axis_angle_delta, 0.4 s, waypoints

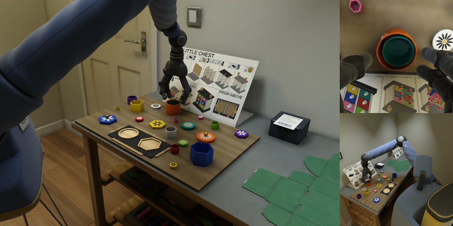R 741 178 88, -1 3 -100, -47 88 3, 71, tips 0 -48 177, 15 46 179, -15 44 178. Base. Camera 300 -876 545, 33 84 -42, 93 -36 2

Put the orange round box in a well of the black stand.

position: -0.4 -0.3 -0.1; rotation: -0.89 -0.45 0.01 0.7; gripper: 7.2; thumb: 0.0 0.0 0.0; index: 0.0 0.0 0.0; middle: 0.0 0.3 0.0
base: 0.0 0.0 0.0
